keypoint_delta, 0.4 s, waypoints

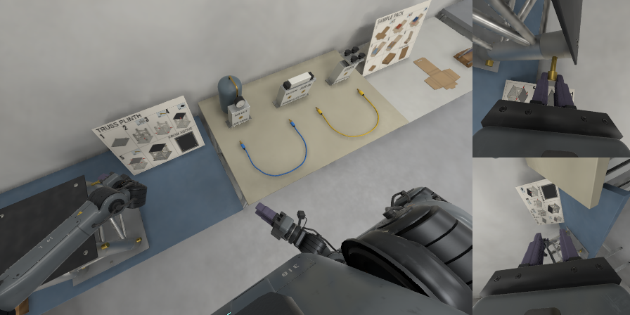R 90 668 45, -77 27 59, 7 94 -34, 34. L -514 638 156, -85 39 35, -21 -87 45, 17. Base. Camera 1631, 0 93 36, 100 0 0

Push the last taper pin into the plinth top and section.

R500500500 L472499487502506497499496503 B500500500
